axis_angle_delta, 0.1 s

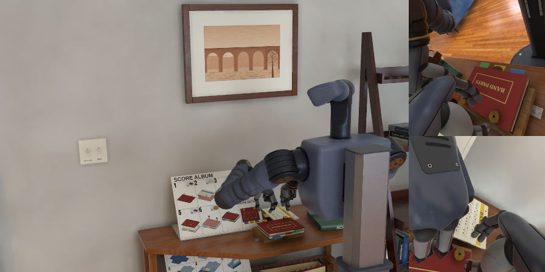R 501 -14 120, 0 0 -100, 98 -22 0, 38, tips 15 20 125, 23 73 125, 6 73 125, -10 40 66, -21 39 60. L 498 97 120, 0 0 -100, 57 82 1, 38, tips 15 -20 124, 24 -73 125, 6 -73 125, -10 -40 66, -21 -39 59. Base. Camera -1315 901 886, 94 -27 -20, -28 -96 -3

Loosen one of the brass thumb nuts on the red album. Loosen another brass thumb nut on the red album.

right position: -0.1 0.2 -1.0; rotation: -0.01 0.02 1.00 0.5; gripper: 3.4; thumb: 0.0 0.2 0.0; index: 0.0 -0.2 0.0; middle: 0.0 -0.2 0.0; ring: 0.0 0.0 0.0; little: 0.0 0.0 0.0
left position: -0.1 0.2 -1.0; rotation: -0.34 0.50 0.79 0.1; gripper: 3.1; thumb: 0.1 -0.7 -0.1; index: 0.0 0.2 0.0; middle: 0.0 0.2 0.0; ring: 0.0 -0.1 0.0; little: 0.0 0.0 -0.1
base: 0.0 0.0 0.0
